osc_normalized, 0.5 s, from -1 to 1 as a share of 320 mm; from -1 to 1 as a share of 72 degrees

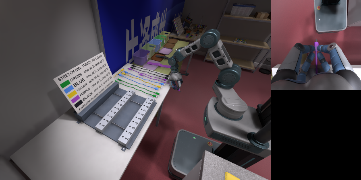R 403 -239 794, -31 2 -95, 72 65 -23, 16, tips 0 -17 157, 18 0 158, 0 18 158, -18 0 158. Base. Camera 384 711 1515, 31 -69 -66, -91 -42 1

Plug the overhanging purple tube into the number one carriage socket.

[0.000, 0.000, 0.000, 0.000, 0.000, 0.000, 1.00, 0.000, 0.024, 0.001, -0.025, 0.000, 0.001, 0.000, -0.021, 0.000, 0.023, 0.000, 0.001, 0.000, 0.000, 0.000]
